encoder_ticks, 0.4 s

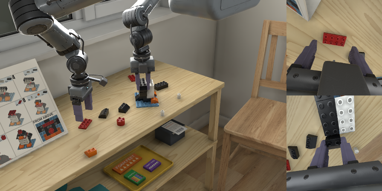R joints 74 -2 -115 96 -67 -19 49, 291 45 95, 0 -1 -100, -65 -76 1, 30. L joints 65 55 -108 103 -55 -22 163, 360 300 56, 0 0 -100, 49 -87 0, 78. Torso joints 498. Base. Camera -604 938 719, 63 -62 -47, -72 -70 -3
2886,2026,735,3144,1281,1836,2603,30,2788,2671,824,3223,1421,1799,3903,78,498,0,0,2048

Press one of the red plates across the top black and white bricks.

2879,2029,730,3132,1290,1834,2589,1,2749,2642,820,3164,1466,1799,3868,78,498,0,0,2048
